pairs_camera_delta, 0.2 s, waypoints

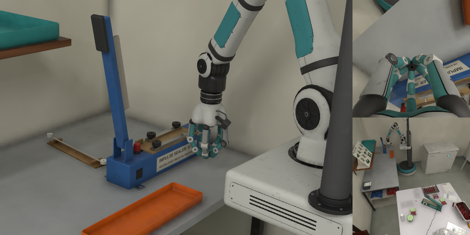R 87 96 1652, -5 94 34, -85 -22 49, 20, tips 0 -17 145, 17 -6 146, 11 15 146, -10 15 146, -15 -5 145. Base. Camera 1498, 5 -94 -33

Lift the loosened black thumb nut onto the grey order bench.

position x=-1 y=+26 z=+8 rotation rx=-1.0 ry=+20.7 rz=+7.2 grip=-14 thumb thumb_x=+0 thumb_y=+11 thumb_z=-6 index index_x=-20 index_y=+11 index_z=-14 middle middle_x=-12 middle_y=-16 middle_z=-12 ring ring_x=+14 ring_y=-14 ring_z=-12 little little_x=+17 little_y=+3 little_z=-10 | base forward=+0 left=+0 turn_left=+0.0
